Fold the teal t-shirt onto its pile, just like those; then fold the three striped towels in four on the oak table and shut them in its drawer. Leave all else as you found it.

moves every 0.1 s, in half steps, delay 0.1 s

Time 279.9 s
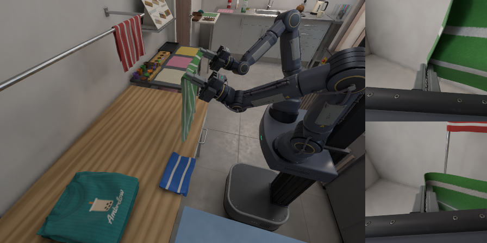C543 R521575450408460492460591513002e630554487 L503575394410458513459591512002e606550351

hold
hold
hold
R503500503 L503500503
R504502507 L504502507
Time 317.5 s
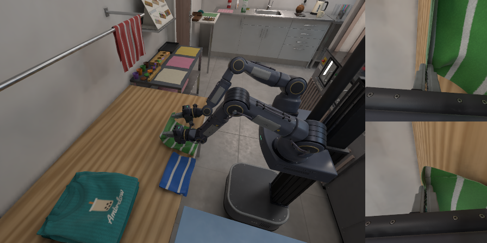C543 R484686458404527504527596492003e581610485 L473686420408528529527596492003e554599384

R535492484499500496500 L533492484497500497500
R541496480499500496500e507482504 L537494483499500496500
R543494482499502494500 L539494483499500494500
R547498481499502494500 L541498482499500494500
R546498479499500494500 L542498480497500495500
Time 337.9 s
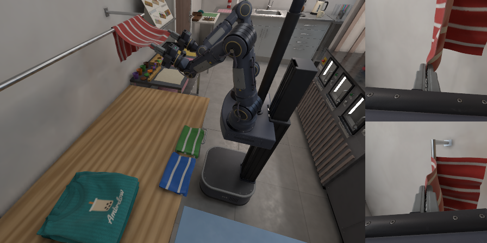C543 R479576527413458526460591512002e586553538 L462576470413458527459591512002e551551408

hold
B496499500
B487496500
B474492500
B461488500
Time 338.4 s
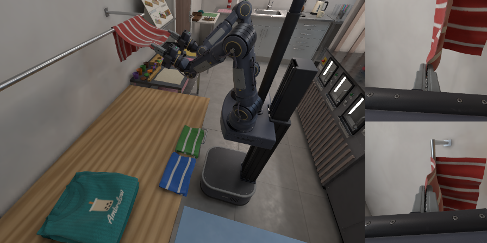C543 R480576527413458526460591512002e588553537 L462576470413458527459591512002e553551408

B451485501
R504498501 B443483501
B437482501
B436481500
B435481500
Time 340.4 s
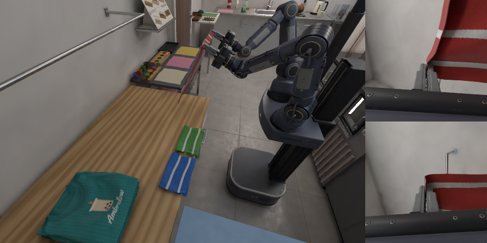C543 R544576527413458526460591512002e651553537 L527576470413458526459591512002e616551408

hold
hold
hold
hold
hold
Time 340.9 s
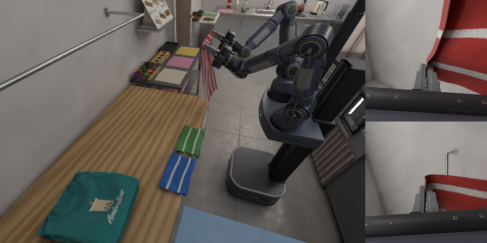C543 R544576527413458526460591512002e651553537 L527576470413457526459591512002e616551407

hold
hold
hold
hold
hold
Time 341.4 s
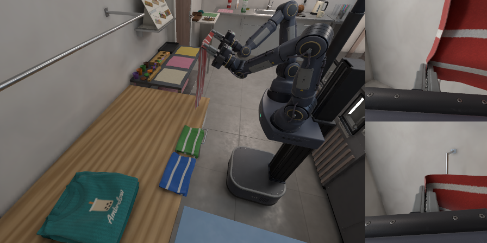C543 R544576527413458526460591512002e651553537 L527576470413457526459591512002e616551407

hold
hold
hold
hold
hold
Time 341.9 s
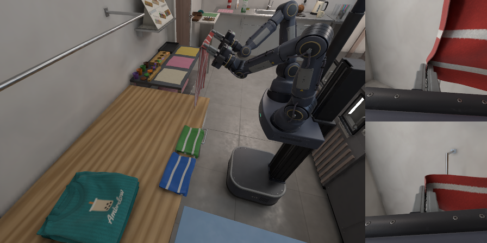C543 R544576527413458526460591512002e651553537 L527576470413457526459591512002e616551407

hold
hold
hold
hold
hold
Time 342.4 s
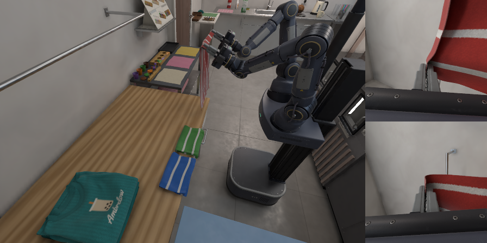C543 R544576527413458526460591512002e651553537 L527576470413457526459591512002e616551407

hold
hold
hold
hold
hold
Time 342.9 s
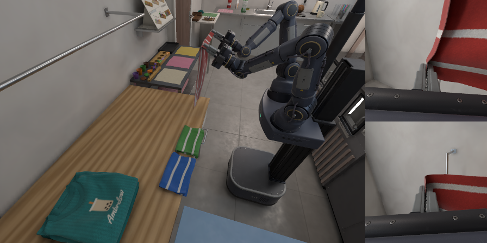C543 R544576527413458526460591512002e651553537 L527576470413457526459591512002e616551407

hold
hold
hold
hold
hold
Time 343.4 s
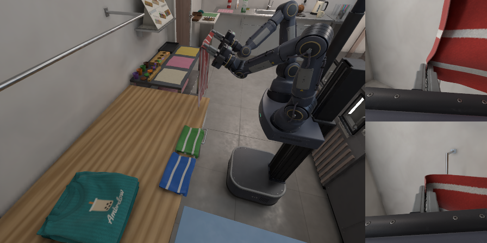C543 R544576527413458526460591512002e651553537 L527576470413457526459591512002e616551407

hold
hold
hold
hold
hold
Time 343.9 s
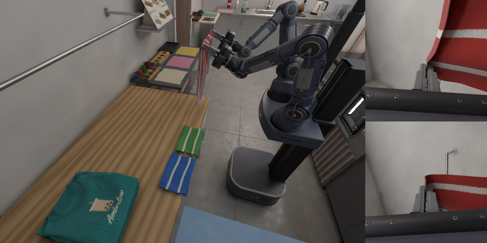C543 R544576527413458526460591512002e651553537 L527576470413457526459591512002e616551407

R502510500 L502510500
R502522500 L502522498500500498500
R500534500500500498500 L500534498
R498536500 L498536498500500498500
R496540501500500498500 L496540499500500498500
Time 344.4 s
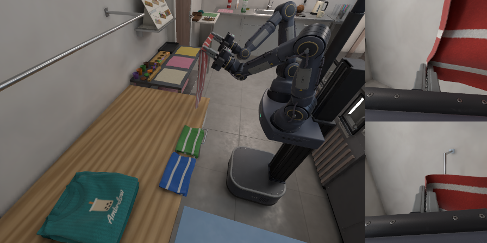C543 R544580527413458526460591512002e649554537 L526580470413458526460591512002e614552409

R497542503500502498500 L494544499500500498500
R495546503499502496500 L492546500499500496500
R490546502 L490548500
R488548503500500498500 L488548501499500496500
R484552504497500497500 L484550504
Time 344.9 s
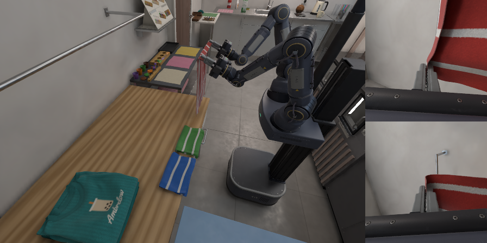C543 R542591527412460527462592512002e640557537 L524591469412460527462592511002e607555414

R477552507 L477550507499500496500
R470552511499500496500 L470554511499500496500
R462552515499500496500 L462552513499500496500
R460552513499500494500 L460552513497500497500
R456548514499500494500 L458546516497500495500
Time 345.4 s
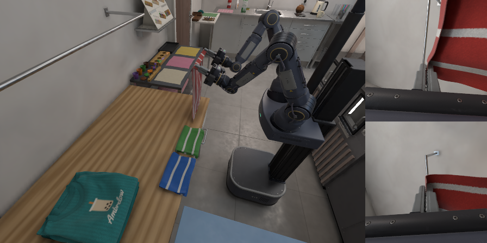C543 R534605529411463527465593511002e628564536 L517605472411463527465593511002e596562421

R455544517499500494500 L454544515499500494500
R449544518e459542509 L449544518499500494500
R447542518497500495500 L445544519499500494500e466540530
R445542519497500495500 L445544519499500494500
R447542518499498494500 L447542518499500494500
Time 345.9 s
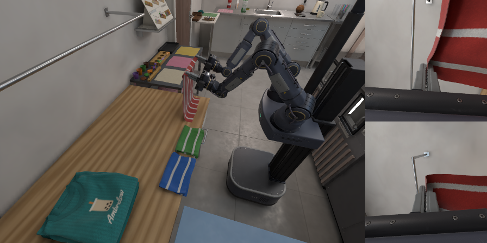C543 R521617533410467528469594510002e617574537 L503617476409468527469595509002e587571428

R449548518499498494500 L449546518497500495500
R449548518498500492500 L449548518497500495500
R450548516498500492500 L451548517496500493500
R450548516498500492500 L451548517498500492500
R453548517496500493500 L452548515498500492500
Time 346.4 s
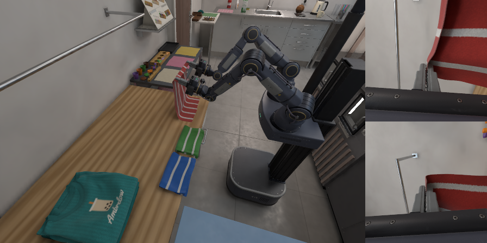C543 R506629538408473528474596508002e608585537 L489630480408473528474596508002e579582433

R453548517496500493500 L454548515498500492500
R455548517498500492500 L455548517498502492500
R456546514499500494500 L457546516498500492500
R458544514498500492500 L456546514496500493500
R458544514496500493500 L458544516496500493500
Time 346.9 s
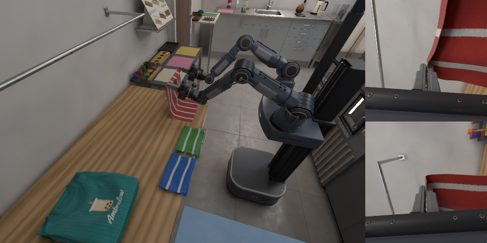C543 R494642542407479528479598506002e601597536 L476642484406479528480598506002e572595436

R460542513496500493500e482552502 L460542513496500493500e488550519
R462542513498500492500 L464542512498500492500
R466540514498500490500 L466538512498500492500
R468538511498500492500 L467538510498500492500
R469534509496500493500 L469532509496500493500
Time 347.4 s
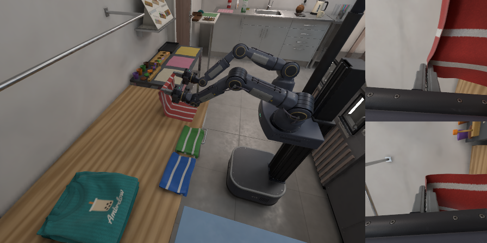C543 R483653545405486529486599504002e597609535 L465653487405486528486599504002e569607440

R471532509497500495500 L472534511496500493500
R476526510499500494500 L475528508499500494500
R479526509499500494500 L477526507499500496500
R481522508 L481522506499500496500
R485520506499500496500 L485518506499500496500
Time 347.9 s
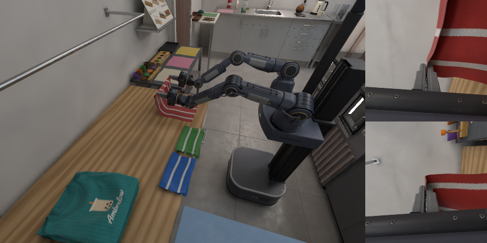C543 R475662547405491529492600503002e594620533 L457662490405491529492600503002e567618442

R492510502 L493510504
hold
R504498499 L504498499
hold
hold
hold
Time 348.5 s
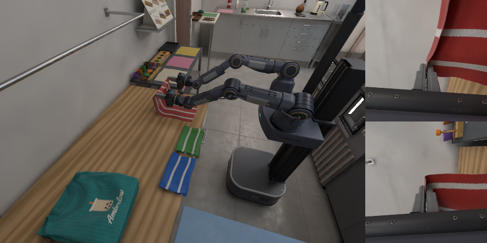C543 R472665548405493529493600502002e593624532 L455665490404493529493600502002e567622443

hold
R510498498498500498500 L511498495499500496500
R519500494497500495500 L519500494497500495500
R529498491498500490500 L527498492496500493500
R531500491498500490500 L531500491496500491500
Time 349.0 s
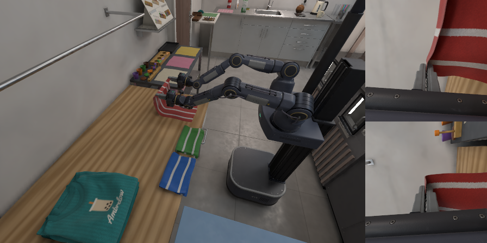C543 R474665548404495529495600501002e594621532 L456665490404495529495600501002e567619442

R533500492495500489500 L535500490497500488500
R537502492495500489500 L539502489497500486500
R541500491495500487500 L540502489495500487500
R545504490495500487500 L542504488495500487500e514454497
R546504487497500486500e516462515 L544506486494500485500
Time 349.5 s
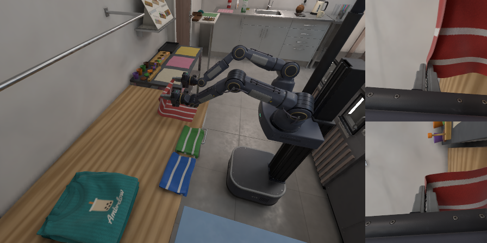C543 R483666546404505529505600498002e597609535 L465666488404506529505600498002e569607440

R548508487496500484500e517462511 L548508485494500485500
R550512486494500485500 L550512484494500485500
R550516486494500485500 L552516484494500485500
R552520486494500485500 L552520486494500485500
R552524486494500483500 L552524484494500485500
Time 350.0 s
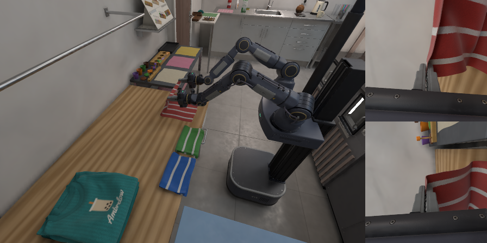C543 R495669543406519528518598495002e601598537 L477669484406519528518598494002e572596438

R552526486494500483500 L552528484494500483500
R550528486494500483500 L550526484494500483500
R550530486494500483500e510484506 L550530484494500483500
R549530489494500483500e510486506 L548530485494500483500
R547534489494500483500e507490503 L546534487494500483500
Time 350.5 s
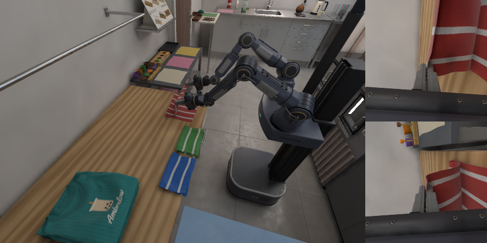C543 R508676540410534527532594490002e604592538 L490676481410534527532594490002e575590436

R544536488494500483500e504494499 L544536488494500481500
R544538488494502483500e502496498 L542540486494500481500
R542540488494500483500e500500498 L540542487494500483500
R539542489496500482500e497502497 L538542487494498483500
R535542490496500482500 L536542488494498483500
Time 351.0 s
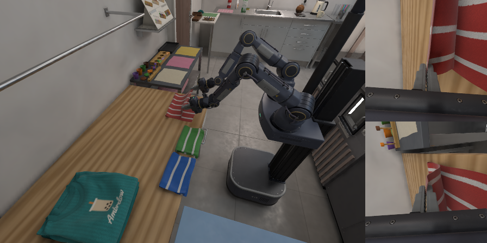C543 R518684538415547526544588486002e606590538 L500684479416548526545588486002e576588437

R531540491494500485500 L533538490494500485500
R529536491494500485500 L531538491495500487500
R527534492495500487500 L526534490497500488500
R523532493497500488500 L524532490497500488500
R521532493497500488500 L521530493497500488500
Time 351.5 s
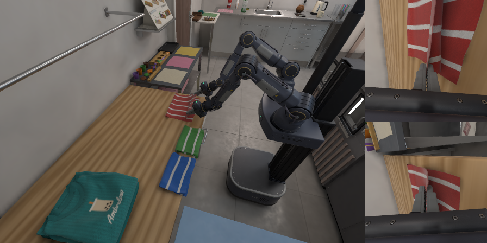C543 R527696535423560523557580483002e605591537 L509696476423560523557580482002e576589438

R517528494498500490500 L519528494496500491500
R515526494496500493500 L517524494496500493500
R513522495496500493500 L515520494497500495500
L507510496499500496500
R504502499
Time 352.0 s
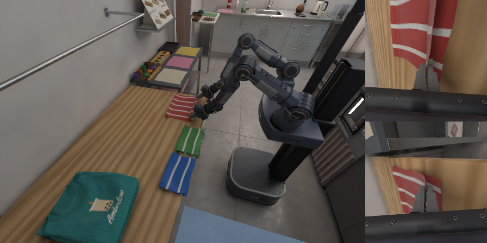C543 R531703534428567521564575481002e603593536 L514703475428566522563575480002e575591439

hold
hold
hold
R504494499500500500516 L502496500500500500516
R508492498 L500492500e506496509
R506490499e503496503 L500490500e506494509
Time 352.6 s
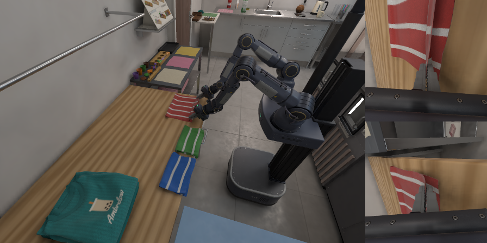C543 R531704534429567521564574481002e603593536 L514703475429567522564574480002e575592439

R504490499e502496502 L500490500
Re500498500
L502496500
hold
R503498497 L504498499
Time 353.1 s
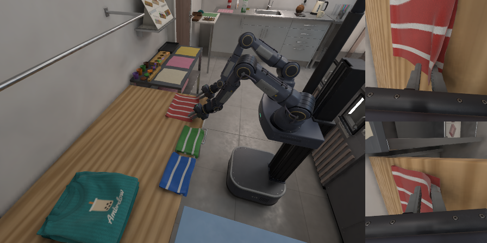C543 R532702534429567521564574481018e604592537 L513702475429567522564574480018e576590440

R509492496500500502500 L509492496500500502500
R517484494 L517484494
R523478493503500503500 L524478490501500504500
R526476490503500503500 L529478491501500504500
R524478490501502504500 L524480490501500504500
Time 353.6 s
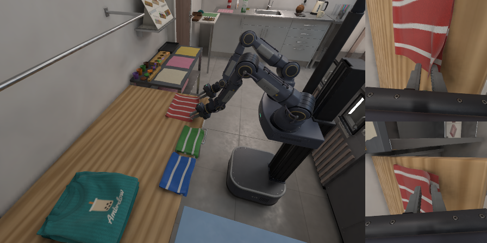C543 R535699533428566522563575481018e605589537 L517699474428566522563575481018e577588439

R521484493 L521482493
R512490497500500502500 L511488495500500502500
R506494499 L506494499
hold
hold
R500486498500500502540e505496505 L500482502503504503540
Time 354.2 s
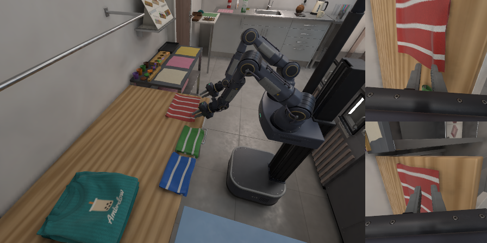C543 R538696532427564522562577481018e607586537 L520696473427564522562576481018e578584437

R500472498501502504540 L498464502503508505540
R496464499501502506540 L495458503504510507540
R494466499504502507540 L491464506502512508540
R488474501504504507540 L484476510504514507540
R484480502504504507540 L478484513504516509534
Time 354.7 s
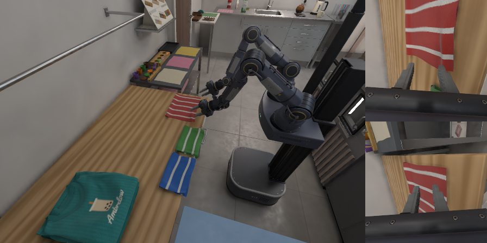C543 R537690531425562524559579481031e609583536 L519689474426561528557579478052e579581432

R476484503502506510540 L471488515506516509500
R470488503504506509527 L466490520506518509500
R460490505504506509500 L460490523506518509500
R452490505504506509500 L458492524504520509500
R451492509505508511500e480526492 L461494525505520511500
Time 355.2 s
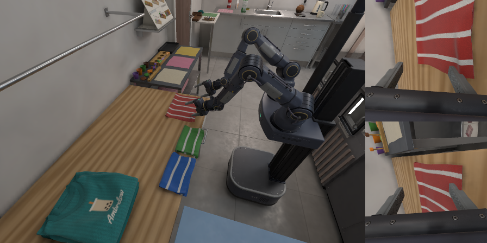C543 R530687532422555529552584481086e607585533 L511686478426554541547584474086e575585424

R453494509505506511500 L463494525503520512500
R455496510508504506500 L467498524500520510500
R451498509513502503500 L465498526496520511500
R448502508515502501500 L465502526494520512500
R451504511514502499500 L467502526494518512500
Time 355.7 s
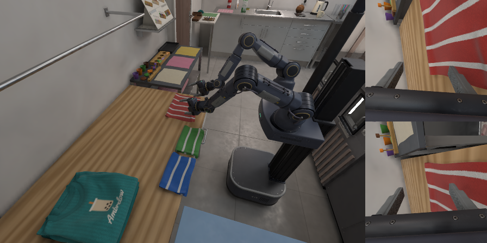C543 R518686534420548535545588483086e602591529 L501686484430547553535588468086e570594418

R456506512514500499500 L470506523496518511500e484540491
R461508509514500499500 L474506522496518511500e485540489
R473510508514500499500 L481508517496516509500e485542481
R482510504512500497500 L487508513496516509500e487540480
R492516502508500498500 L494512508495512507500e489536486
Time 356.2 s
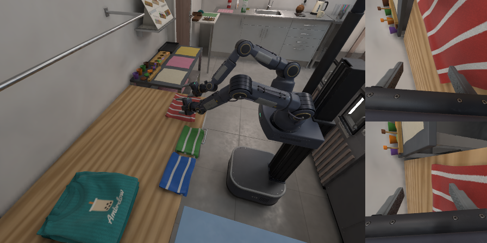C543 R506688536420543542546589495086e597599522 L492688490435543563520589459086e566603415

R498520500 L499518504497510507500e491532490
R503526503 L502526502e491532498
R502526502 L504532501e492532502
R502516500 L502520500e495522503
Le498512498
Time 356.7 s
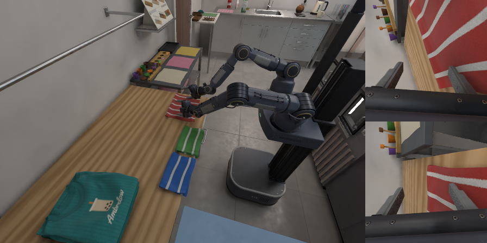C543 R504693537421543544547588498086e595604520 L491693491438542566513589456086e564611413

hold
hold
R500502502500498500500 L508500498500498498500
R496502501500496500500 L514500497500496498500
R492502502500494500500 L519500496498494500500
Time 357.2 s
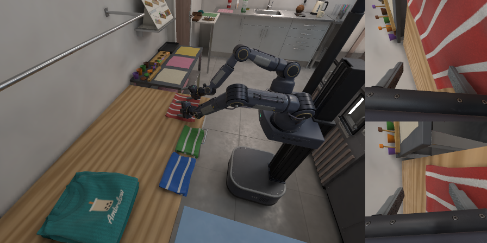C543 R504695537420542543546589499086e595605520 L491694491438542566513589456086e564611413

R490502502500492500500 L521500495498494500500
R488502503500490500500 L523500495500494500500
R488500501500490500500 L523500495500492500500
R485502499500488500500 L525500494500492500500
R485502499498488500500 L528500496500490498500
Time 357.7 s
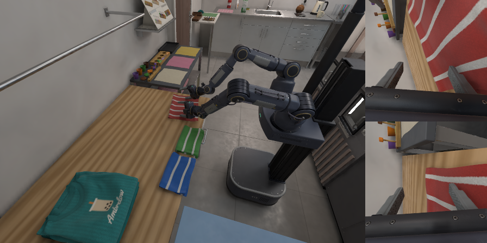C543 R501694537418542538546589502086e595606522 L496694489434542563515589457086e565607417

R483502498498488500500 L529502493500490498500
R481500496500486500500 L532500497500490500500
R480502492500484500500 L532500497498490500500
R480502492500484500500 L534500498498488500500
R481502490498484500500 L535502500500488500500
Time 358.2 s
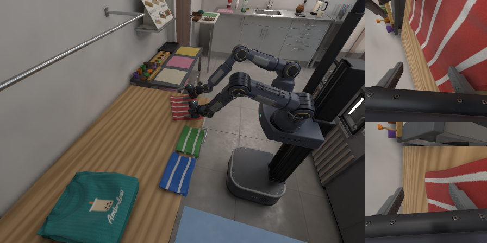C543 R497694536414542530546589507086e595608525 L502694488430542558518589458086e567602422

R481502488498484500500 L535502500500488500500
R480502484500484500500 L536502504500488498500
R480502484500484500500 L538500504500488498500
R481502480498484500500 L536500506500488498500
R481500480498484500500 L535500508500488500500
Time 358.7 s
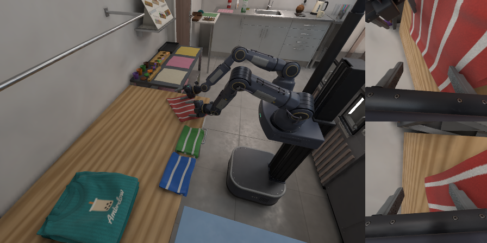C543 R491695532411542517544589513086e595611529 L511694489424542549523589460086e569599429

R481502478500484500500 L533502511500488500500
R482502477500484500500 L531500511500488500500
R484502475500482500500 L530500514500488498500
R486502476500484500500 L528502514500488498500
R488502474498484500500 L530502516500488500500
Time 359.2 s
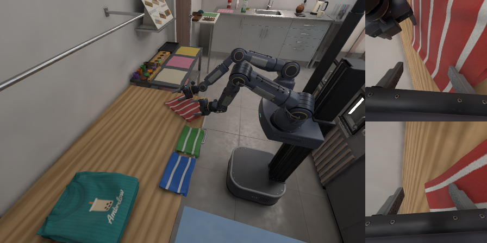C543 R486694527409542504542589519086e595615533 L519694492419542541527589463086e571598437

R491502471498484498500 L532500513500488500500e515502540
R496502472500486498500 L530500514500490500500
R500502471500486500500 L530500514500490500500
R503502470500486500500 L530500514500490500500
R506502472498486500500 L529502512500490498500
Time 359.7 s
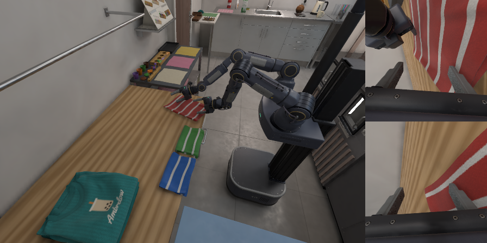C543 R484695521410542493539589525086e595619537 L525694495415542533530589465086e574598446

R507502470498488500500e507520523 L527500512502492498500
R510502471500488500500e509514521 L527500510502492500500
R512502473500490498500e506510515 L527500508500492500500
R513500475500490498500 L524500507500494500500
R513500475500492500500 L522502507500494500500
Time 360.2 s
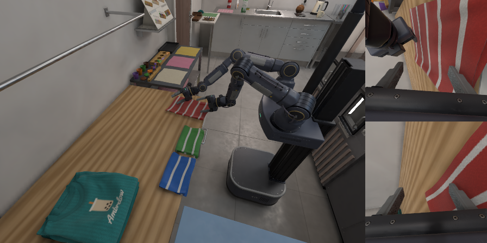C543 R485694515411542484537589528086e597621542 L532694498413542526533589468086e577598451

R510500479500492500500 L518502506
R507502486
L507500503
hold
hold
R503484497500500498504 L502492500502498498504
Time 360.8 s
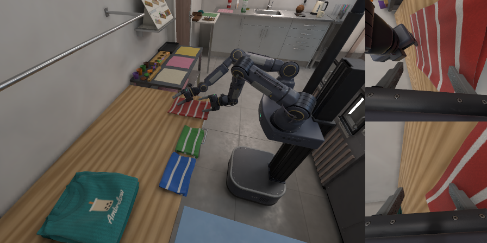C543 R487694511411542480535589530086e597622544 L535694500412542524534589469086e578599454

R505468497498500498500 L502482500
R506462499496504501500 L502476500
R515472503492510502500 L502478498502500502500
R530478505488514503500 L505486493506498501500
R548480512486516503500 L507490486510496500500
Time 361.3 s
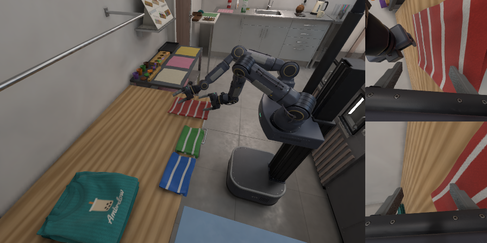C543 R488689511411542481536589526090e598615543 L535691500412542523535589470090e579596453

R572484518486518503500 L511492475512494499500
R589484521484520504500e527456529 L515492468515494501500
R601488520482522504500e530462534 L519494459515494501500
R606492517482522504500e530470534 L522494454515494501500
R603496511487518505500e528480533 L524496453515494501500
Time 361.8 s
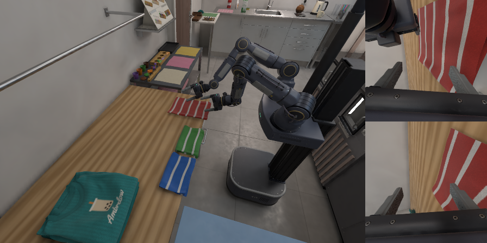C543 R507685516408537491537593507090e604603548 L538689493411540524536591481090e577595449

R596498507491514506500e523488528 L525498457513496501500
R595500501495510505500e518494525 L527502459509498504500
R594500497497506505500 L528504461506500507500
R593500493497506505500 L531510464504502507500
R594504491497506507500 L531516466502504508500
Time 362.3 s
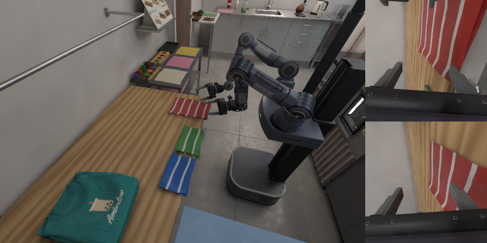C543 R532685519406533499533594496090e610599555 L545689483410535525534594491090e574598446

R591508487497506507500e502526518 L528520469502504508500
R587512484497504507500 L524522472502502508500
R582520483500504508500 L519522477502500510500
R578530482502502510500 L515524484502500510500
R564540485502502510500 L509526488502500508500
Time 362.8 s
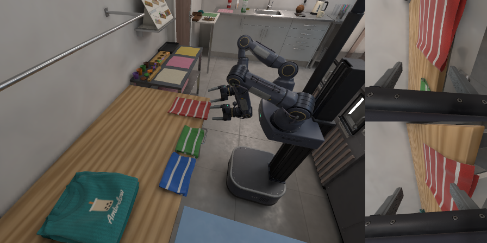C543 R554687517404528503528596492090e609606558 L552694476408528528527596492090e572608449

R546544487502502508500 L508526492504500507500
R528546489502502508500e485582497 L506526492504500507500
R519548494502500508500 L505528493502500508500
R512546497502500508500 L503524495501500506500
R507538496503500505500 L503518497501500504500
